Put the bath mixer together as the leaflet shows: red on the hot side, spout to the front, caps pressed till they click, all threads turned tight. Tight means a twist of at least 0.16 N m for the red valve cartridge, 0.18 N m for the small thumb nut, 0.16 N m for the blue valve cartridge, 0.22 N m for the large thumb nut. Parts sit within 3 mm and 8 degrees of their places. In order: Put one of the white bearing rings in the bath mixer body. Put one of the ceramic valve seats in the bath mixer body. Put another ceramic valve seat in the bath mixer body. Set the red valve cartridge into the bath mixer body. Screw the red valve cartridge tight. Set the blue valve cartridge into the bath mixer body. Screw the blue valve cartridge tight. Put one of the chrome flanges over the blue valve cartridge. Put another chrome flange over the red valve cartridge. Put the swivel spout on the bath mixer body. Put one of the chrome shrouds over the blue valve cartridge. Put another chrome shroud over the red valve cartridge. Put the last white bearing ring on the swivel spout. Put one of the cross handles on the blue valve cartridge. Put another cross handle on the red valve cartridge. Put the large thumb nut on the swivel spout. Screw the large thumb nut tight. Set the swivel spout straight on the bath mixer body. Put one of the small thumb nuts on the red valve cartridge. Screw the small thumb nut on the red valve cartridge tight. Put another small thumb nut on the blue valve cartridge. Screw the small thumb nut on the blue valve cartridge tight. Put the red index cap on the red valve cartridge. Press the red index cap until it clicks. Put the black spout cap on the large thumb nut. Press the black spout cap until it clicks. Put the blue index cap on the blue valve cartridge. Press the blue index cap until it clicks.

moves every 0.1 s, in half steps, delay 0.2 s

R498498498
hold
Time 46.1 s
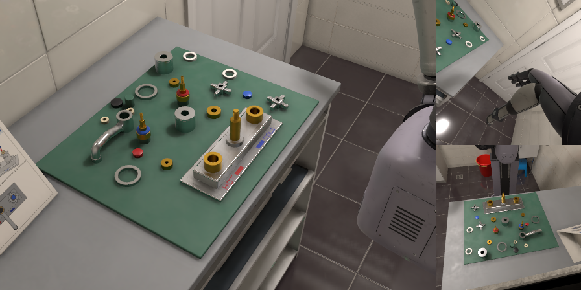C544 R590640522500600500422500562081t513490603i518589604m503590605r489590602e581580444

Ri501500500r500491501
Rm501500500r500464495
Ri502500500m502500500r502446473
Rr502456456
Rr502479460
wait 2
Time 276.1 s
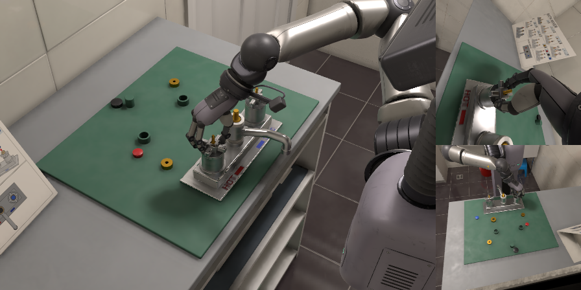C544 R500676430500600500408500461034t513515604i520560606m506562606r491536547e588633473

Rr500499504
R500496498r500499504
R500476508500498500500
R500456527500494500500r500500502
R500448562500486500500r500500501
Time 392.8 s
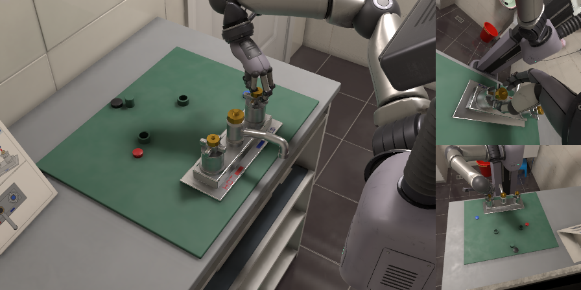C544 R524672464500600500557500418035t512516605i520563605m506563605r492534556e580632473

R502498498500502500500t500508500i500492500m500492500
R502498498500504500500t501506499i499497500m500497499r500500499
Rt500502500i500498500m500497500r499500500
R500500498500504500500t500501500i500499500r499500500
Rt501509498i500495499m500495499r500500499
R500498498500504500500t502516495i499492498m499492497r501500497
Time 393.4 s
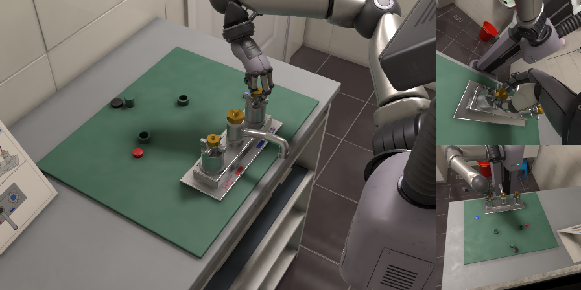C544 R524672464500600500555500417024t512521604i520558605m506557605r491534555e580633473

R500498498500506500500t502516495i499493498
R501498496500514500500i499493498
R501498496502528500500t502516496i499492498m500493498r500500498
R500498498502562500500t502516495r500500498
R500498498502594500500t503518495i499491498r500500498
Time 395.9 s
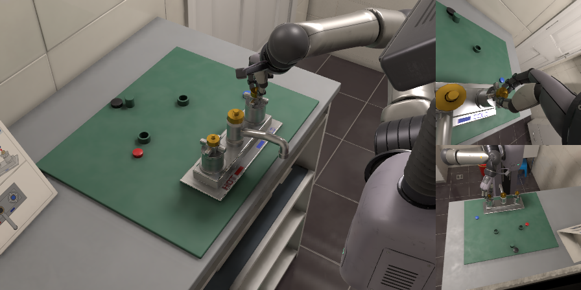C544 R525672464499600499495501600018t512525604i520556605m505555604r491536547e592635473

R500496498502574498500
hold
hold
hold
R500496498500500500500
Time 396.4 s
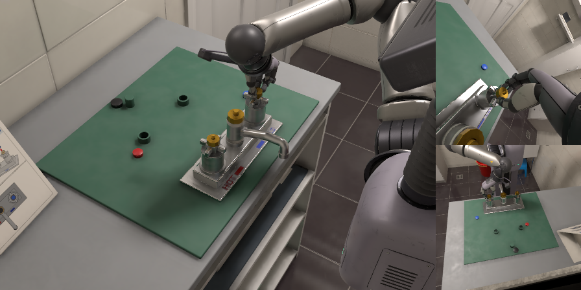C544 R524672464500600500552500585018t513524604i520556605m505554604r491536547e583619467

Rt502513496i499492498m500494498
Rt501504499i500497499m500498499
R500496498500496500500t500499500i500501500m500501500
R500498498500486500500t500498500i500502500m500502500
R500498498500472500500t500497500i500504500m500503500
R502498500500438500500t500496500i500504500m500504500
R502498500500406500500t500494500i500505500m500506500r500499504
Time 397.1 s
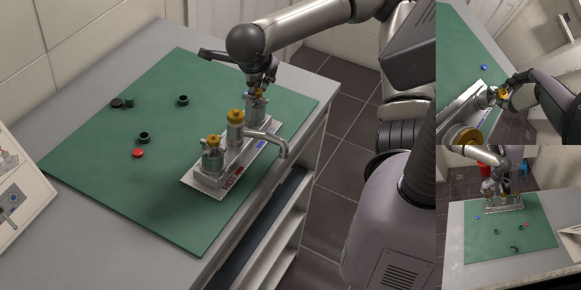C544 R524672464500600500543500590024t513521604i520559605m506557605r491536547e584620467

R500500498500380500500e586596536
R498500498500372500500r501499504e585642542
R498500498500370500500r501499505
R500498502502372500500
R500498502502372500500r500500504
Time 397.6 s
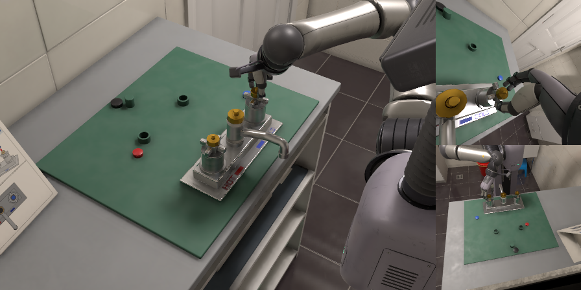C544 R524672464500600499466501594034t513516604i520563605m506562605r492534552e600641474

R500498500502372500500e555610486
R498500500502370500500
R500500502502372500500
R498498500500370502500
R498498500500370502500
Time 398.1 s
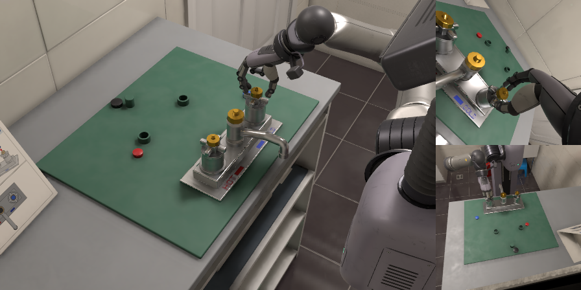C544 R525672465501600500401501517035t513516604i520563605m506562605r492534556e611664472

R496498499500370500500
R496498499502370500500
R497498497500370500500
R497498497500370502500
R498498498500372502500
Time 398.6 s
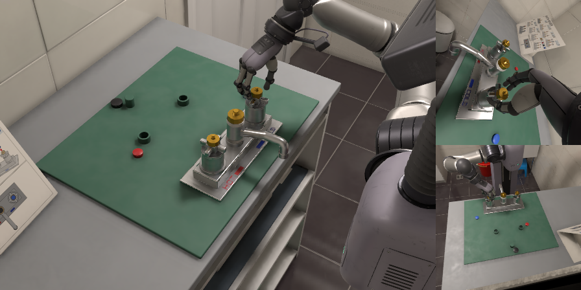C544 R524672465501600500424501435035t513516604i520563605m506562605r492534556e607656474

R499498496500372502500
R499498496500372500500
R497500495500372500500
R499500496500378500500
R499500496500392500500
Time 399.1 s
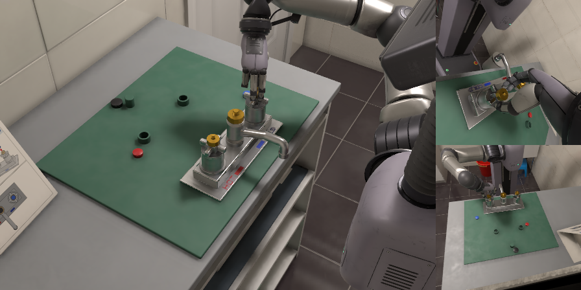C544 R524672465500600500510500400035t513516604i520563605m506562605r492534556e590638475

R501498496500428500500
R500498498500464500500
R500498498
hold
hold
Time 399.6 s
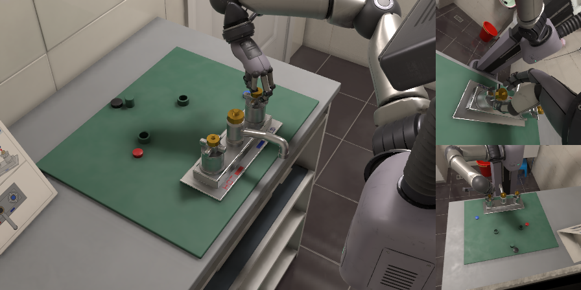C544 R524672464500600500557500418035t513516604i520563605m506562605r492534556e580633473

Rt500504500i500496500m500497500
R500498498500502500500t500508500i500492500m500493500
R500498498500504500500t500505500i500498500m500498500r500500499
Rt500501500i500498500m500499500r500499500
R500498498500504500500t500498500i500495500m500496500
Ri500495500m500496500
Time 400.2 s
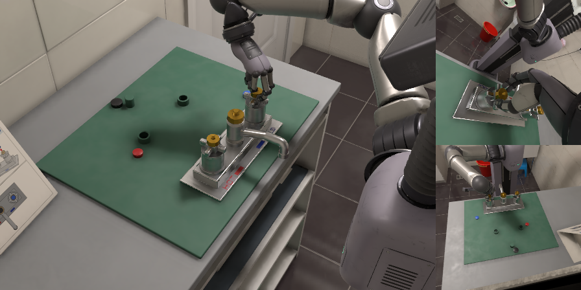C544 R524672464500600500556500417025t513521604i520558605m506558605r492534555e580633473

R500498498500504500500i500495500m500496500
R498500498500506500500t500503500i499498499m499500500
R498500498500514500500t501511498i499495498m499497499r500501498
R498500500500528500500t502518495i499492497m500494497r500500497
R500498500502562500500t501512497i499493498m500496498
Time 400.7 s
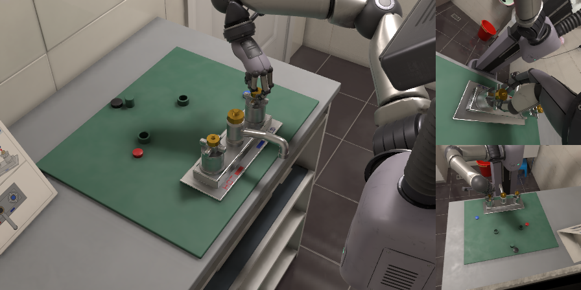C544 R524672464500600500553500415022t513520604i520555605m505555605r492533556e581633473

R500498500502594500500t501512497i499492498m500495498r500500498
R502498500500618500500i498491498r500500498
R500498500500626500500t503512497r500500498
R500498500500628500500t504514496i498490497m500493498r500500498
R500498500500628502500t505516495i498489496r500500498
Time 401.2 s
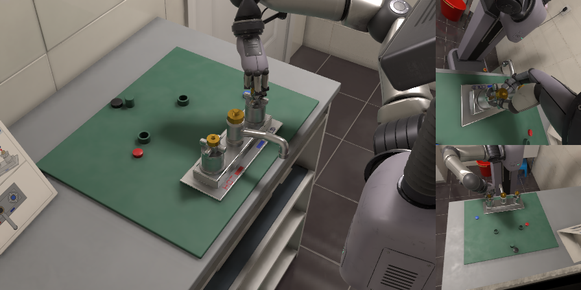C544 R524672465500600501497501400019t511523604i520554605m505554604r492534552e594640475

R500500500500628502500t504517495m500492497r500500498
R502498500500628502500r500501498e558600487
R502498500500628500500
R502498500500630500500
R502498498500630500500
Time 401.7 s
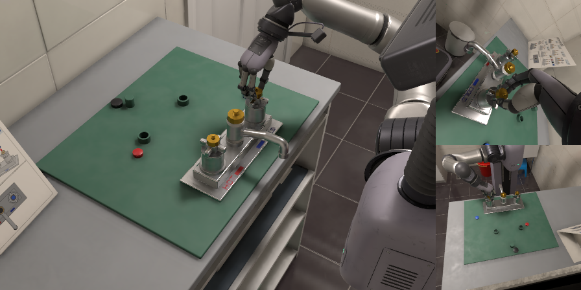C544 R524672465501600500412501452018t512523604i520554605m505554604r492534548e609660473

R502498498502630500500t504517495r500501499
R502498498502628500500
R503498497502628500500
R503498497502630500500
R503498497502630500500
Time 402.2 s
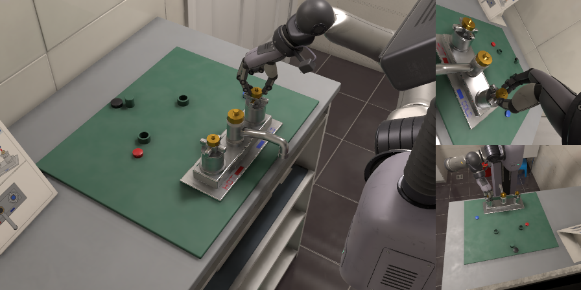C544 R524672465501600499411501545018t512523604i520555605m505554604r492535547e610661473

R501500496502630500500
R501500496502628498500
R501500496502628498500
R501500494501628496500e411382478
R501500494501620496500e421378461
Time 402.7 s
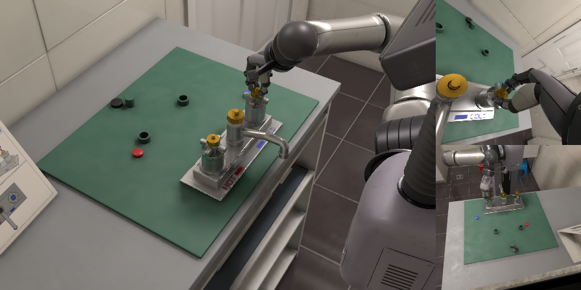C544 R525672465499600499476501597018t513523604i520555605m505553604r492536547e595640475

R501498496502608498500e435384450
R501498496502574498500
hold
R500498498
hold
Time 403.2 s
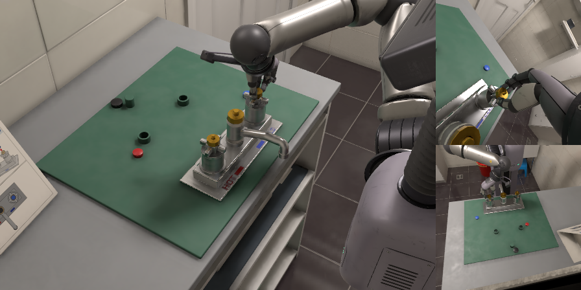C544 R525672464500600500551500586018t513524604i520555605m505554604r492536547e583621468

Rt502511497i499491498m499496499r500501499
Rt501508498i499493498m499497499
Rt500503500i500498500m500499500r499500500e501490494
R500500498500496500500t500499500i500501500m501500500r500499501
R500498498500488500500t500498500i500502500m501502500e510484490
R500500498500472500500t500497500i500503500m500503500
